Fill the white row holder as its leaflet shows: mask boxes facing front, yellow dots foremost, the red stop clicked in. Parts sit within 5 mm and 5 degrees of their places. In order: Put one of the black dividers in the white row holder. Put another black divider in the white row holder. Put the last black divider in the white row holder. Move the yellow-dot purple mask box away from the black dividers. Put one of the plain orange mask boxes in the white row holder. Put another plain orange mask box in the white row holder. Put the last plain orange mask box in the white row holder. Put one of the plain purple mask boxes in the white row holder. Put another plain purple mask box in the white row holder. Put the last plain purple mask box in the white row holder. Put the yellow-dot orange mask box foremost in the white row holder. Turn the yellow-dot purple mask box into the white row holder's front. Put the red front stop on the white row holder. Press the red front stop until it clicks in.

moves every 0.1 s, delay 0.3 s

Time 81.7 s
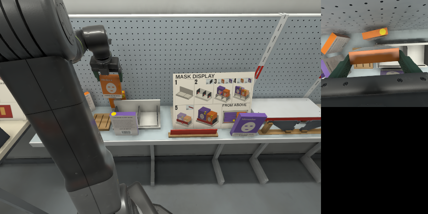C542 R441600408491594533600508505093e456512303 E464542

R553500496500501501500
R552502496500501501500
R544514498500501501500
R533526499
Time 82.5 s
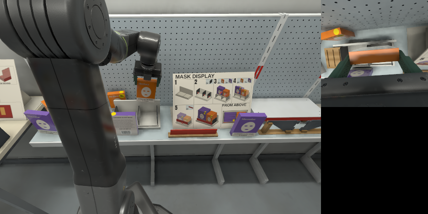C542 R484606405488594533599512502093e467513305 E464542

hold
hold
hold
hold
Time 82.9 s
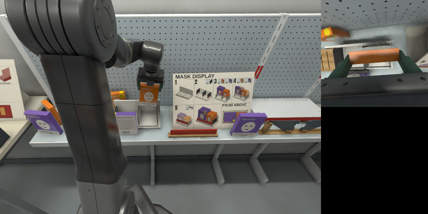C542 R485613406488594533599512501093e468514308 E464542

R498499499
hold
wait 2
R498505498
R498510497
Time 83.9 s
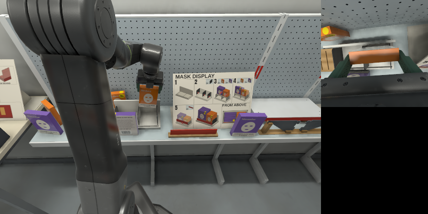C542 R485616406488594533599512501093e468514309 E464542

R489514500500500492500
R491521501500500494500
R495526501
R497524501
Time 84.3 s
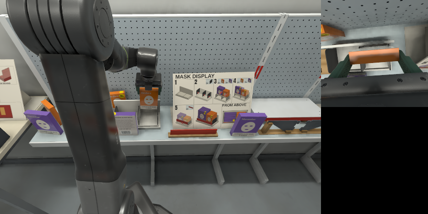C542 R484619406496594533600504502093e467514310 E464542

R499517502
R500509502
R500505501
R500503500
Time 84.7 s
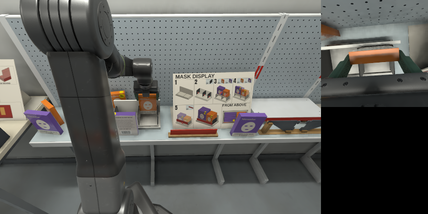C542 R482630407499594533600500501093e465517316 E464542

hold
hold
hold
R499499499500500500514
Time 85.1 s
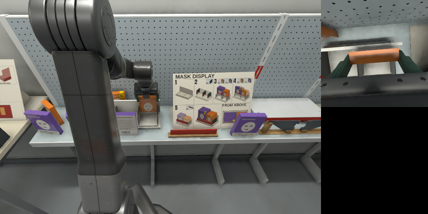C542 R482632408499594533600500501093e465518319 E464542

R499499499500500500510
hold
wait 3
R500495498
R500487498
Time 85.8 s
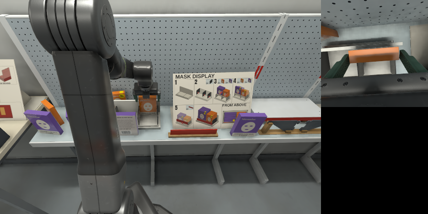C542 R482632408499594533600500501107e465518319 E464542

R499480499
R499478499
R491483499499502500500
R477492500498505501500
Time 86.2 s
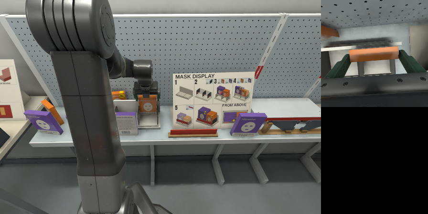C542 R482630408499594533600500501103e465517317 E464542

R463498502497507502500
R455500502496509503500
R451500502495510503500
R450500501495510503500
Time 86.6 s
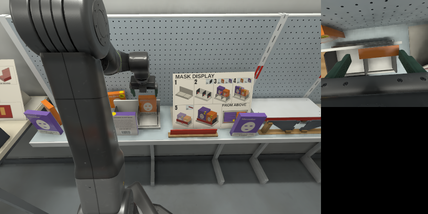C542 R477623408500595532600501498103e463516314 E464542

R450500501495510503500
R451500501495510503500
R451500502495510502500
R451499502495510502500
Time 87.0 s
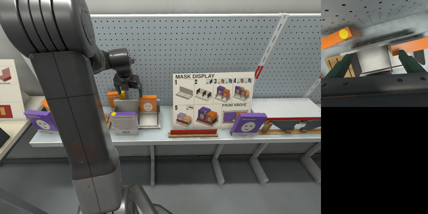C542 R457623409500597525599504483103e456517316 E464542

R451499501495510502500
R451499501496510502500
R451499501496510502500
R451500501495510502500
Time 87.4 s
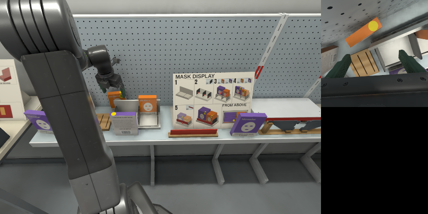C542 R436623410501598517595505468103e448520321 E464542

R451500502495510502500
R451499502495510502500
R453499501496510501500
R455499501496510501500
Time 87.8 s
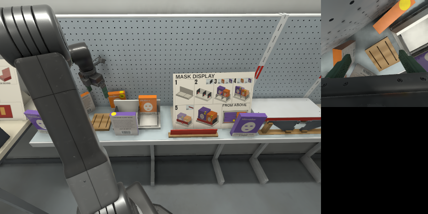C542 R414623411501599510588504453103e438525326 E464542

R461499501496508501500
R471500501497506500500
R483500500498504500500
hold
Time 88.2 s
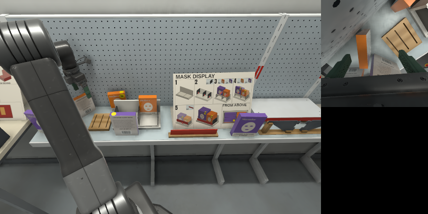C542 R393623413501600503580502440103e427532331 E464542

hold
hold
hold
hold
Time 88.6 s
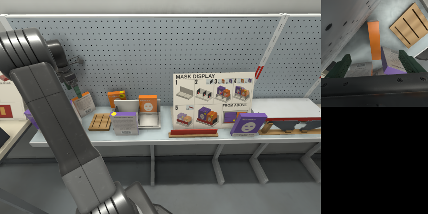C542 R385624413501600500576499435103e423536333 E464542

hold
R501499500
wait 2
R501499499
hold
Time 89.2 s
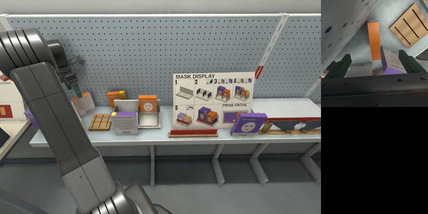C542 R385623413500600500576500435103e423536333 E464542

R501501499500500500460
R502508499500500500460
R503515500501500500460
R503518500500500500460
R502518500500499501477
R502518500
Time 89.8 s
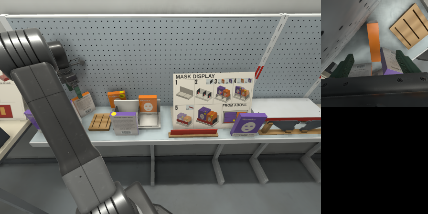C542 R386626413501600500576500435080e423536334 E464542

R501515499
R500508499
R500502499
hold
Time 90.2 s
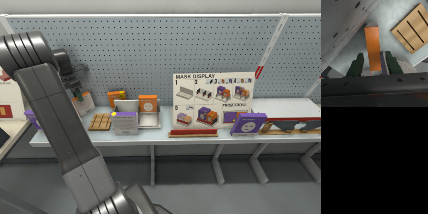C542 R386634414500600500576500436047e422538336 E464542

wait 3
R501499499500500500460
R501499499500500500460
R500499499500500500460
R500499499
R500499499500500500466
hold
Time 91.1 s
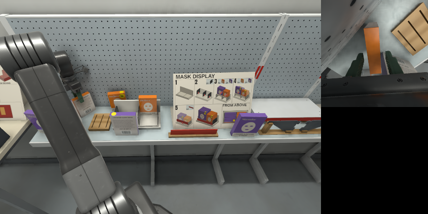C542 R386636414500600500576500436047e421539336 E464542

R501493499
R501483499501500500500
R502468499502499501500
R504455497503498503500
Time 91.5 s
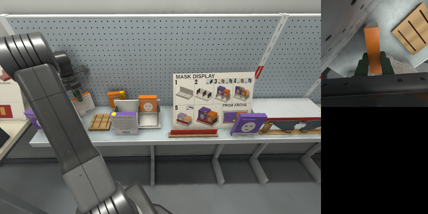C542 R386635414500600500576500436024e421539336 E464542

R510448494504494503500
R517449490504489503500
R526459485504484502500
R535472481504479501500
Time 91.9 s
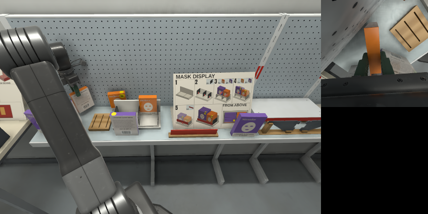C542 R387623413498600502577503437024e425534332 E464542

R540484478503475500500
R543494477503474498500
R544499479503473498500
R544499481503473498500
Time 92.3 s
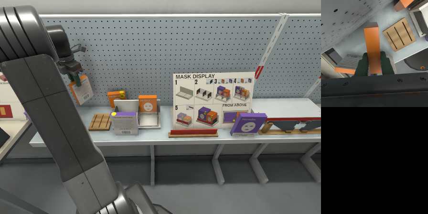C542 R398606407493599508590510457024e436523320 E464542

R545499483503473498500
R545499485503472497500
R545498488503472497500
R545498489503472497500
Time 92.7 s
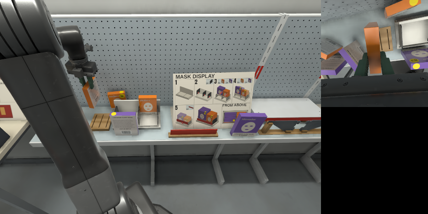C542 R416604398491599509600509496024e447516309 E464542

R546499491504472497500
R546499493504471497500
R546499495504471497500
R546499497504472497500
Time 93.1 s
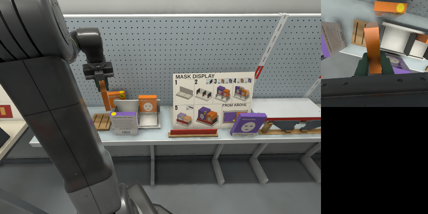C542 R436604393491599510592505538024e455512302 E464542

R546499499504472497500
R545499501504471497500
R545500504504471497500
R545500507504472496500
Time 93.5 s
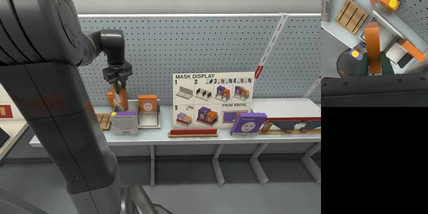C542 R456604391489599512568498573024e461511298 E464542

R543503510504473496500
R539508510504474497500
R530513508503480497500
R516516505502488498500
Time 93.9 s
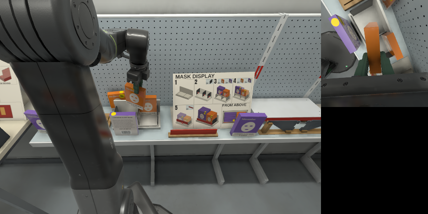C542 R476604393488598513531491595024e465512301 E464542

R505513503502495499500
R501506501
R500501499
hold
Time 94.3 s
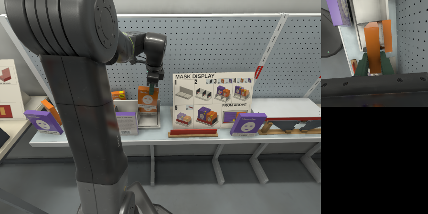C542 R488610396488598513502487599024e469514308 E464542

hold
hold
hold
R498498499
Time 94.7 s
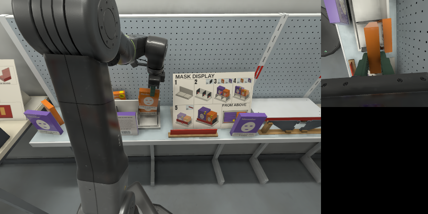C542 R489612397488598514501486599024e469514309 E464542

hold
R498499499
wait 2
R499505499500499500500
R499510499
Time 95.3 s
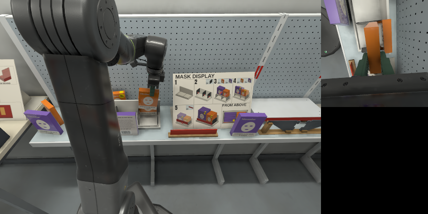C542 R488612397488598514501486599024e469514309 E464542

R502509499
R504505500
R499505500500500496500
R492507500500500491500
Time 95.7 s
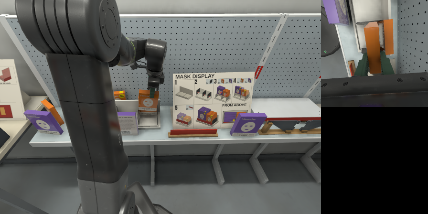C542 R488615397488598514500486599024e469514310 E464542

R489514500500500491500
R491521500500500494500
R495525501500500497500
R498523502
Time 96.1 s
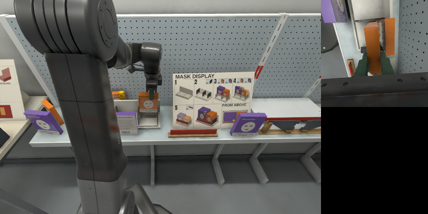C542 R487618397496599514499486599024e468515311 E464542

R499517502
R499509502
R499504501
R500503499
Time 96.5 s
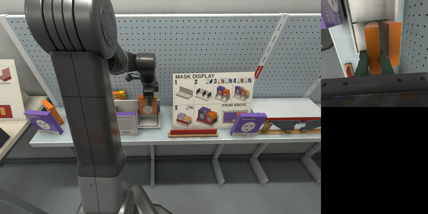C542 R486628398500599513499487599024e466517316 E464542

hold
hold
hold
R499500499500500500515
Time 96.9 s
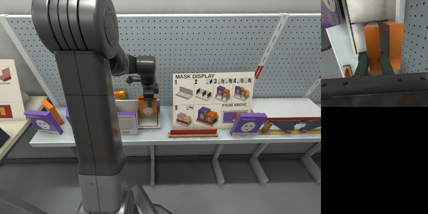C542 R486631399500599514499486599024e466518319 E464542

R499500499500500500505
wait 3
R500499499
R500497499
R500490499
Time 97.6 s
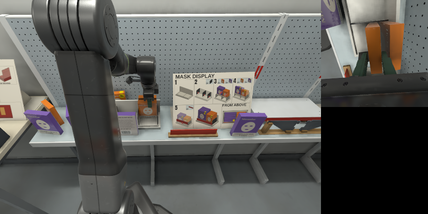C542 R485631399500599513499487599029e466518319 E464542

R499484499
R497481499499501500500
R493481499498501500500
R479484499497503500500
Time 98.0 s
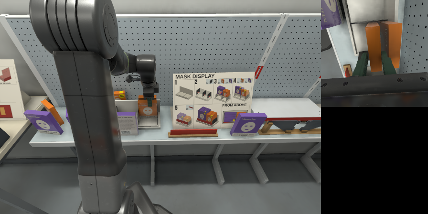C542 R486628399500599514499486599029e466517318 E464542

R464488498496505500500
R454492498496506500500
R450496499497507501500
R449498499498507501500
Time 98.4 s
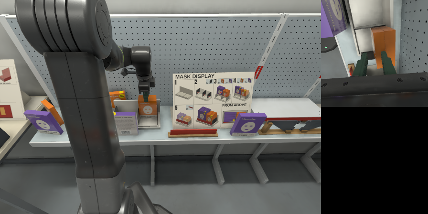C542 R479621399500599510502490599029e464516315 E464542

R449498499499507501500
R449498499499507501500
R449499499499507501500
R449500499499508501500
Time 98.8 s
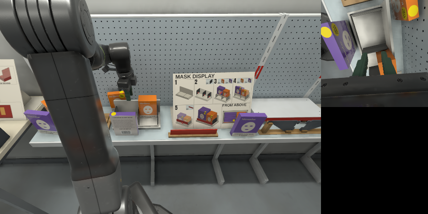C542 R458620399500600506512494599029e458516314 E464542

R449499500499508501500
R449500500499507501500
R449500499500507501500
R449499499500507500500
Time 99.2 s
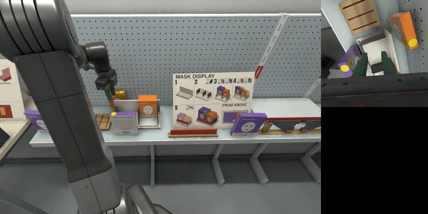C542 R436619399500600504524496597029e450517315 E464542

R449499499499507501500
R449500499499507501500
R450499499499507501500
R450499499499507501500
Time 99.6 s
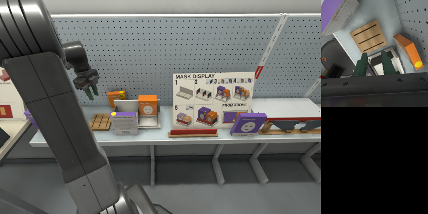C542 R413619399501600504534496594029e441520318 E464542

R450500500500507501500
R450500500500507500500
R450500500499507500500
R449501500499507501500
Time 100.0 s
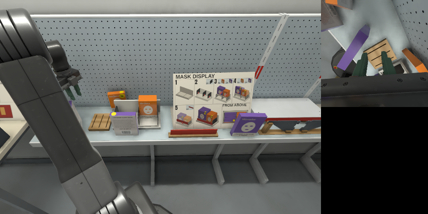C542 R391620400500600502544498590029e431525321 E464542

R450502499500507501500
R452503499500507501500
R456504499499507501500
R467506500499505501500
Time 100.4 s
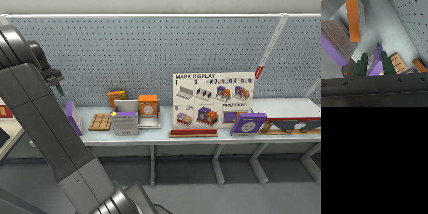C542 R369620400501600501554499584029e419533325 E464542

R479507500500503500500
R491504499
hold
R501499500500500501500
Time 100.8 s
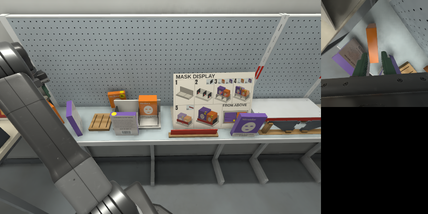C542 R352623400501600500561500579029e408542328 E464542

hold
R501500500500500501518
R501503499
R502507499
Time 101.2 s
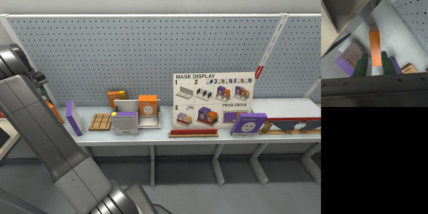C542 R350624400500600500562500579029e406544329 E464542

R501510499
R501511499
R501513499
R501515499
